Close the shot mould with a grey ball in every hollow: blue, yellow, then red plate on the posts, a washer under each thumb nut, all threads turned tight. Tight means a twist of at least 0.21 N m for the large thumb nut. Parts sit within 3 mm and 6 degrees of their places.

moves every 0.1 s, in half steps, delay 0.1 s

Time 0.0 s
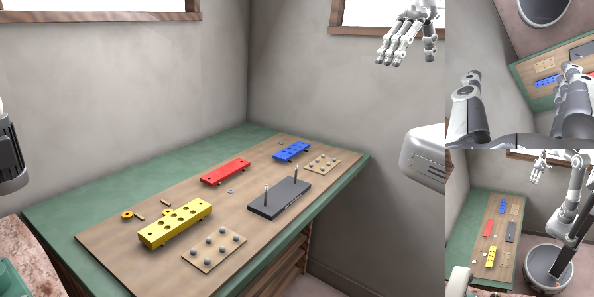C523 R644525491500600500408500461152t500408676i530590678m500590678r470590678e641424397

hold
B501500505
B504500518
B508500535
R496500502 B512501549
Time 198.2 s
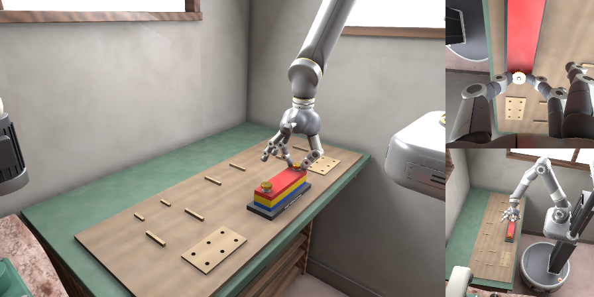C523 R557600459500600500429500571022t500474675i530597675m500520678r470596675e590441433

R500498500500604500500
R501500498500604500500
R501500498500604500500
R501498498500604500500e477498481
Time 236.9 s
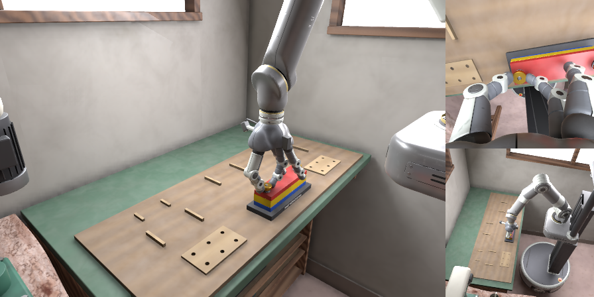C523 R530600427500600500586500551022t500475676i530595677m500521678r470608670e562441399

R501500498500596500500t500506498m500491497
R501500498500582500500t500501500m500499500
R501500498501554498500t500498500m500501500
R500500500501522498500t500497500m500503500
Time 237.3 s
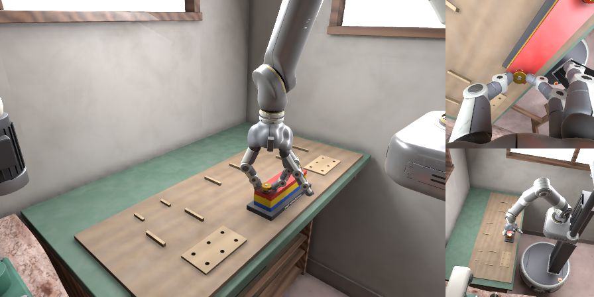C523 R530600427500600500598500480024t500475676i530595677m500522678r470608670e558443392

R500500500500504500500t500497500m500504500
Rt500496500i500508496m500505500r500505497
Ri500517491r500507495
Ri500521487
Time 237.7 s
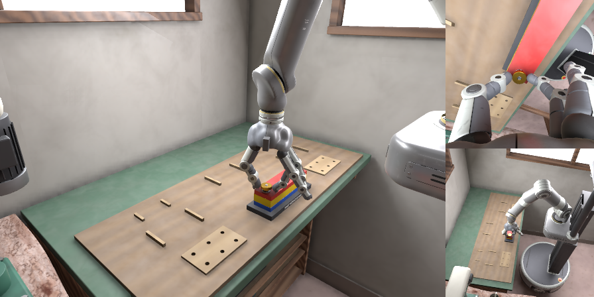C523 R530600427500600500595500470031t500471676i530596676m500526678r470609670e557443390

R500500500500480500500i500518487r500511491
R502500501500446500500i500510492r500509492
R502498501500416500500i500509493r500509492
R502498501500400500500r500509492e523492542
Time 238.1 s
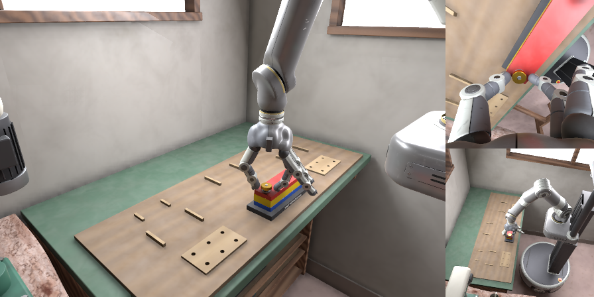C523 R530600427500600500599500489036t500469676i530615665m500528678r470617664e558443392

R500500500500396500500i500505496r500507494
R499500502500396500500i500504496r500503497
R499500502500396500500r500504496
R499500502500394500500i500503497
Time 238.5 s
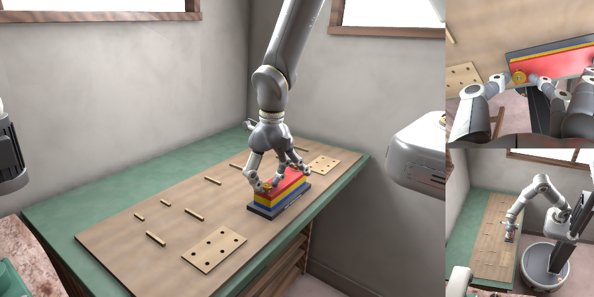C523 R530600427500600500578500563036t500469676i530623659m500528678r470622660e562441400

R499500502498396499500i500505496
R499500502498396499500
R500500500500396500500i500502498
R500500500499396502500
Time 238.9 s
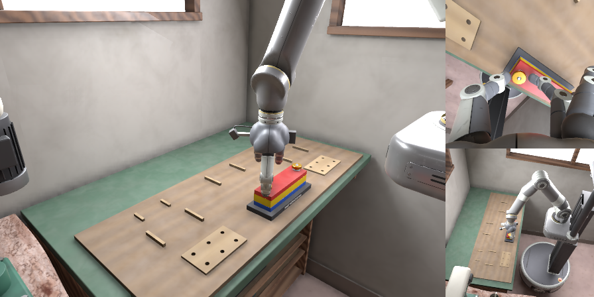C523 R529600428500600500507500600036t500469676i530625657m500528678r470621660e566441408

R498500499498396499500r500505496
R500500500498396499500
R498500499500394500500r500503497
R500500500500394500500
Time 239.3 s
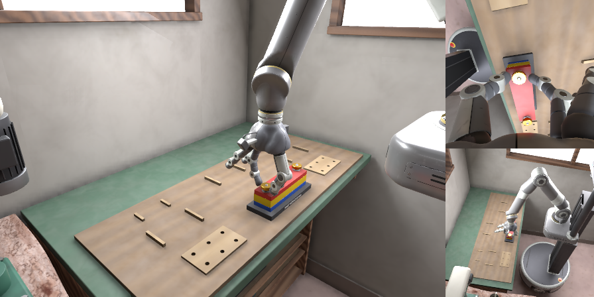C523 R529600427500600500425500567036t500469676i530625657m500528678r470625657e570441416

R501500498500396500500e521506541
R498500499500396500500
R500500500498396499500
R501500498498396499500
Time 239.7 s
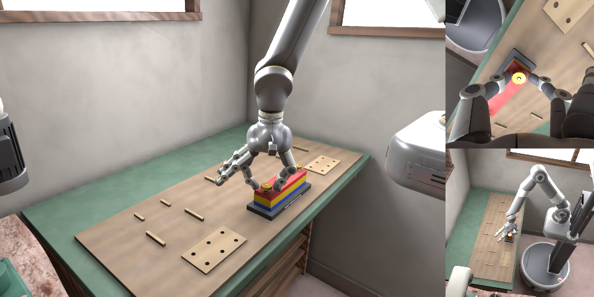C523 R529600427500600501400500501036t500469676i530625657m500528678r470625656e574442423

R501500498500396500500
R501500498500396500500
R501500498500396500500
R502500501500396500500
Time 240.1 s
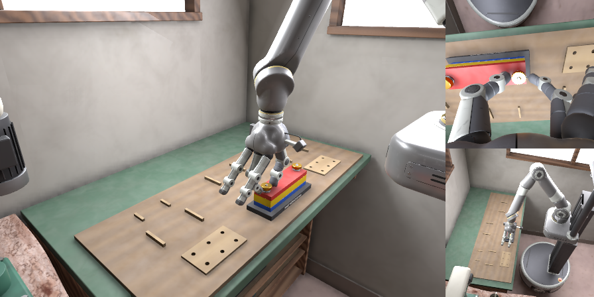C523 R529600427500600500431500428036t500469676i530625657m500528678r470625656e577444430

R502500501500396500500
R501500498500394500500
R501500498500404500500t500506500m500494500
R500500500500420500500
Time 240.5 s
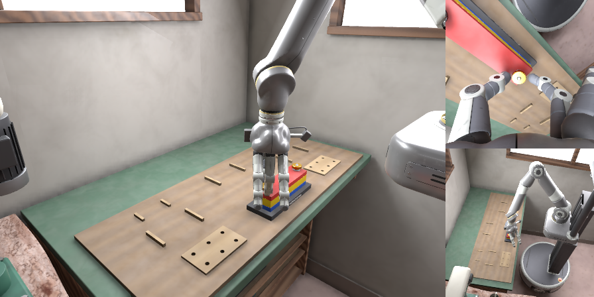C523 R529600427500600500505500400036t500469676i530625657m500528678r470625656e582447436

R502500501500446500500t500506500m500494500
R500500500500476500500t500500499m500494499
Rm500498499
Rt500507498i500498502m500493498r500498502
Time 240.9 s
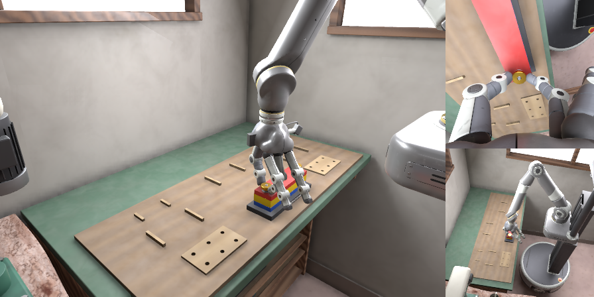C523 R530600427500600500546500411026t500473677i530625657m500523679r470625656e583449440

Rt500512497i500493506m500488496r500493506
R500500500500520500500t500509498i500493506m500493498r500493506
R500500500500556500500t500507498i500492506r500492506
R500500497500584500500i500492506m500491497r500492506
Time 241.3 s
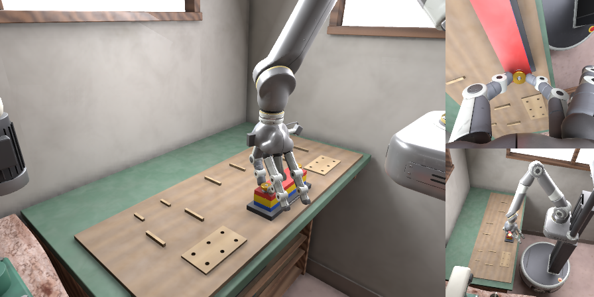C523 R529600427500600500535500406024t500474676i530619662m500522678r470619662e582448438

R498500499500598500500t500508497i500492506m500489496r500492506
R498500499500604500500t500509497i500492505m500488496r500492505
R498498499500606500500t500511497i500492505m500486495r500492505
R498498499500606500500t500512496i500492505m500485494r500492505
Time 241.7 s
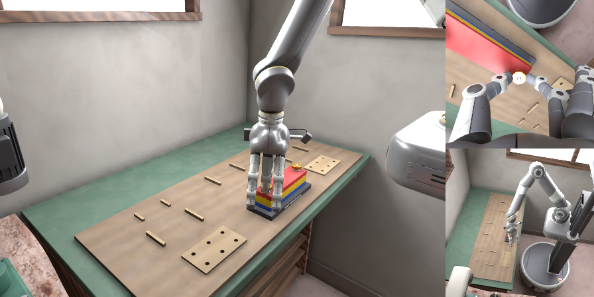C523 R529600427500600500470500404023t500474676i530610668m500521678r470611668e579446433

R500500500500604500500t500513496i500492505m500483494r500492505
R500500500500604500500i500493504r500492505
R500498500500606500500i500496502r500494503
R500498500500606500500i500498501
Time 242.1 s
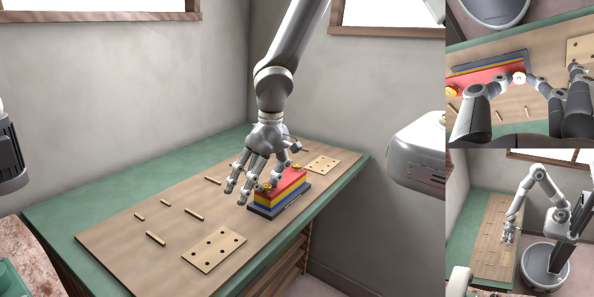C523 R529600427500600500406500465023t500475676i530600674m500521678r470600674e574443424

R500500500500606500500i500498501r500498501e488494474
R499500502500606500500r500497501
R499498502500606500500
R500498500502604501500
